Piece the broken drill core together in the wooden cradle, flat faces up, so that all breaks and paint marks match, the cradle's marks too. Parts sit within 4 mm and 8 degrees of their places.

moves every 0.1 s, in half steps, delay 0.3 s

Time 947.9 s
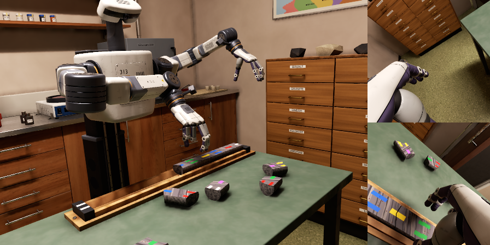C512 R505567482500600500568500427062t515508625i524585625m507585626r490540566l478539559e439514433 L571523588500600500422500563096t515512623i521394624m504394625r487393622l472396602e512495672

hold
R505516503499502498500
R509534508e514514507
R512550511e516522510 Le497494500
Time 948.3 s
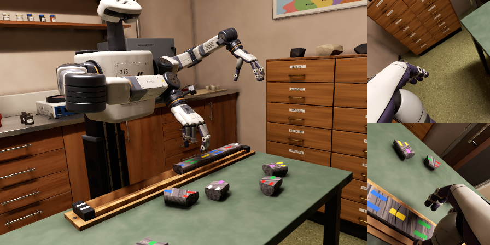C512 R505567482499600500568500427062t515508625i524585625m507585626r490540566l478539559e439514433 L571523588500600500422500563096t515512623i521394624m504394625r487393622l472396602e512495672

R512552508
R507546505
R504534502
hold
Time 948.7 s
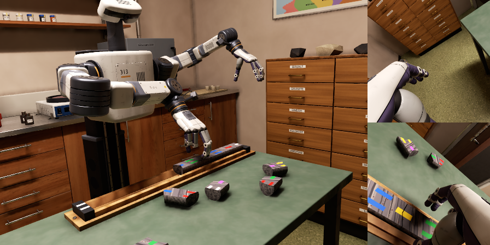C512 R507575484500600500567500426062t515508625i524585625m507585626r490540566l478539559e441518435 L571523588500600500422500563096t515512623i521394624m504394625r487393622l472396602e512494672

R500506500
hold
hold
hold
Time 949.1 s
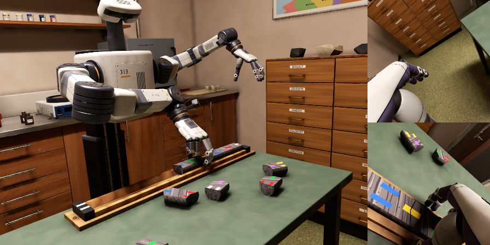C512 R508579484500600499568500426062t515508625i524585625m507585626r490540566l478539559e442520436 L571523588500600500422500563096t515512623i521394624m504394625r487393622l472396602e511494672

Rt500511500i500488500m500488500
hold
Rt500511500i500488500m500487500
Rt500501500i499499500m499498499
Rt501515497i499492498m499492497r500501499l501500499
Rt503532491i498484496m499484494r500500497l501500497
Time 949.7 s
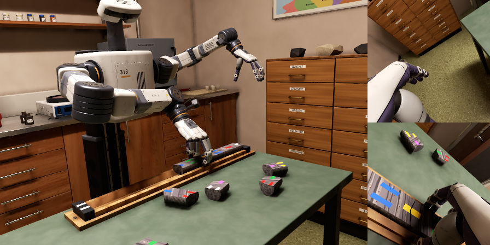C512 R508579484500600499567500426045t515516625i524576626m507576626r490540566l478539559e442520436 L571523588500600500422500563096t515512623i521394624m504394625r487393622l472396602e511494672

Rt504543484i498478494m499478492
Rr500500497
Rt504543483i497475493m499475491r500500497l500500498
R501498502l500500498
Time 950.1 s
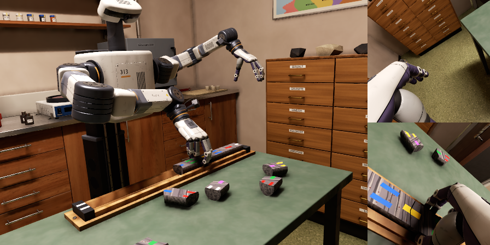C512 R508579484500600499568500426042t515518624i524575625m506575625r490540564l479540558e442521436 L571523588500600500422500563096t515512623i521394624m504394625r487393622l472396602e511494672

Rr500500497l501501498
R503498503t504542484m500476491r500500497l501501498
Rt504540485i498477494m500478492l500501498
R503500503t504538487i499479495m500479493r500501498l500500498
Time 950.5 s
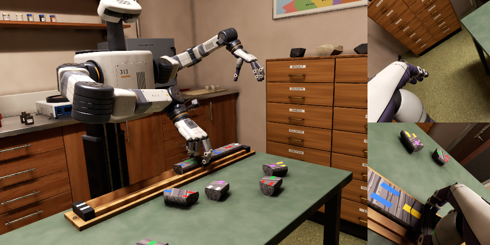C512 R508579484500600500568500426041t515519624i523575625m506575625r490540561l479540555e442520436 L571523588500600500422500563096t515512623i521394624m504394625r487393622l472396602e511494672

Rt503535488i499480495m499480493r500501498l500500498
Rt503533490i498481496m499481494l500501498
R501500502t503532491i498482496m499482494r499501499
Rt502531491i498483496
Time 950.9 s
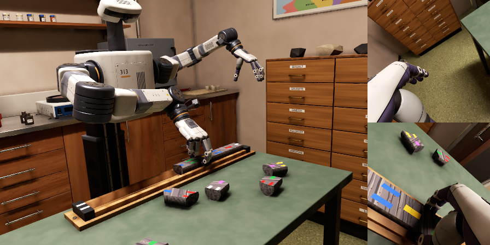C512 R508579484500600499567500426041t515518624i524574625m507575626r491541557l479541552e442521436 L571523588500600500422500563096t515512623i521394624m504394625r487393622l472396602e511494672

Rt502530491m499483494r499502499
Rt502523495i499487498m500487497r500501499
Rt501508499i500496499m500495499r501500500
Rt500499500i500501500m500501500r500499501
Rt500497500i500503500m500503500
Rt500496500i500505500m500505500
Rt501488499i500513499m500512499r500500502l500498504
Rt501491500i500510500m500509500r500499506l500499503
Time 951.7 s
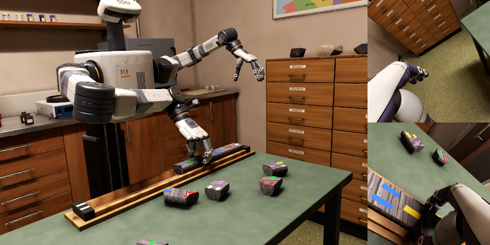C512 R508579484500600500567500426045t515516624i524576625m506576626r490541557l478542551e442521436 L571523588500600500422500563096t515512623i521394624m504394625r487393622l472396602e511494672

Rt500496500i500504500m500504500l500498506
R500498500m500499500r500500503
R500490500t500502500r500500502l500500503
R500476500501500502500i500499500r500500502l501500502
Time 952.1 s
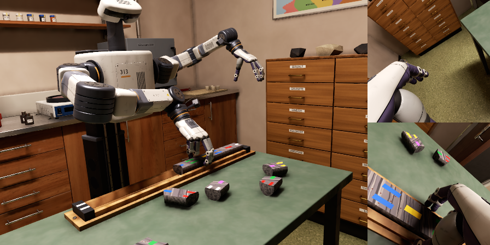C512 R508579484500600500568500426066t515506624i524587625m506587626r490540561l478540554e442521436 L571523588500600500422500563096t515512623i521394624m504394625r487393622l472396602e511494672

R500450497
R498430491500494500500r500500502e488456489
R494436477500478500500r500500502l500500501e460452476
R489456458500458500500e420462462
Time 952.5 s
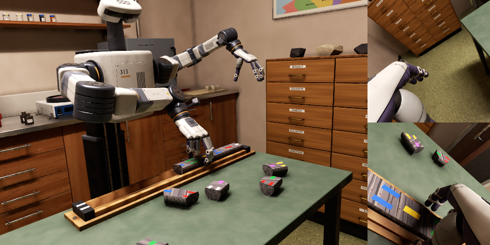C512 R508576484500600500568500426062t515508624i524585625m506585625r490540564l478539558e442519436 L571523588500600500422500563096t515512623i521394624m504394625r487393622l472396602e511494672

R484480433502436499500e374476453
R480492418502422499500
R478502412501416502500
R479502417500418500500e377480482
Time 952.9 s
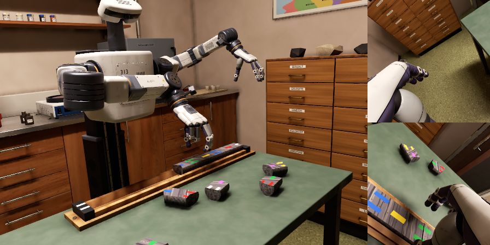C512 R507566479499600500580500440062t515508624i524585625m506585625r490540566l479539559e429511429 L571523588500600500422500563096t515512623i521394624m504394625r487393622l472396602e511494673

R482500421502424499500e404478493 Le497494500
R485498427502430499500e426482498
R484500430502432499500 Le503510500
R484500430499432498500
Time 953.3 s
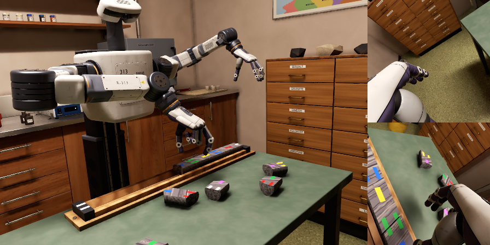C512 R503565463499600500599501489062t515508624i524585625m506585625r490540566l478539559e405507425 L571523588500600500422500563096t515512623i521394624m504394625r487393622l472396602e511493673

R484504430500432500500
R483506429500428500500e501546502
R481512423500420500500
R477518418502416499500
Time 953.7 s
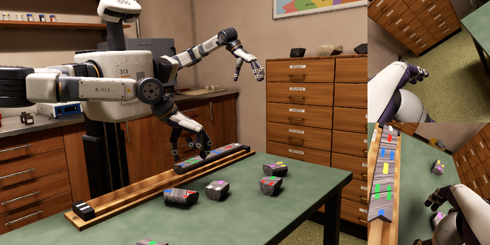C512 R500565449499600500594501533062t515508624i524585625m506585625r490540566l478539559e398508425 L571523588500600500422500563096t515512623i521394624m504394625r487393622l472396602e512495672

R481518420502420499500
R485516437500434500500
R491512461497456500500
R496506480497476500500
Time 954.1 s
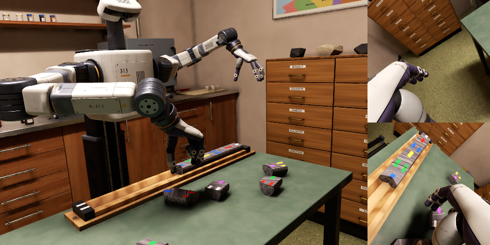C512 R496568434500600500566500575062t515508624i524585625m506585625r490540566l478539559e404516426 L571523588500600500422500563096t515512623i521394624m504394625r487393622l472396602e511494673

hold
hold
R500500500
hold
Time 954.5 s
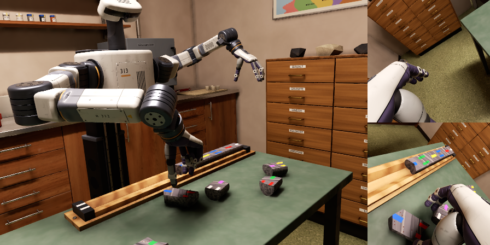C512 R494570427500600500543500590062t515508624i524585625m506585625r490540566l478539559e410517426 L571523588500600500422500563096t515512623i521394624m504394625r487393622l472396602e511494673

R500502500
R496514501
R490532503
R485548504
R485554504
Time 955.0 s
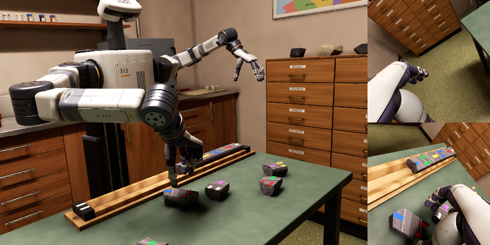C512 R494570427500600500543500590062t515508624i524585625m506585625r490540566l478539559e410518426 L571523588500600500422500563096t515512623i521394624m504394625r487393622l472396602e511494673

R488548502e494510499
R494536502e497506500
R500520500
hold
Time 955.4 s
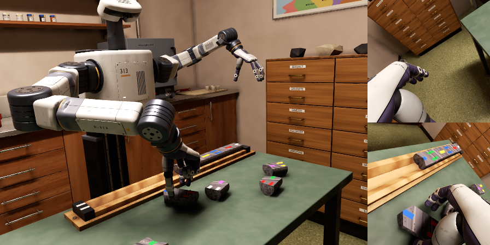C512 R492580428500600500543500590062t515508624i524585625m506585625r490540566l478539559e408521426 L571523588500600500422500563096t515512623i521394624m504394625r487393622l472396602e511494673

hold
L500500500
hold
Rt500510500i500491500m500490500
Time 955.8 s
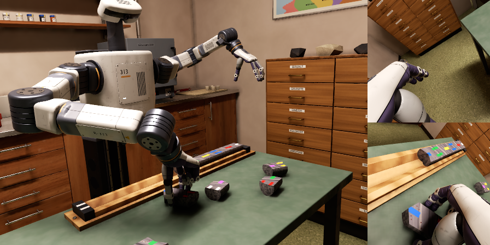C512 R491582428500600500543500590062t515508624i524585625m506585625r490540566l478539559e408522426 L571523588500600500422500563096t515512623i521394624m504394625r487393622l472396602e512495672

Rt500512500i500488500m500488500
Rt500512500i500488500m500488500
Rt500508500i500495500m500500499
Rt501511498i499495499m500494498r500500499
Rt502528493i498487497m500486495r500500497l500500497
Rt504542484i498478494m499478492l501500497
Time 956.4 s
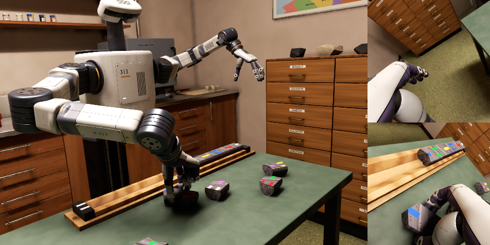C512 R492582428500600500543500590044t515516625i524575626m506575626r490540566l478539559e408522426 L571523588500600500422500563096t515512623i521394624m504394625r487393622l472396602e512495672

Rt504542484i498478494m499478492r500500497
R498494501t505543483i498476493m499476491r500500497l501501498
R500484500l501501498
R500462500r500500497l500500498
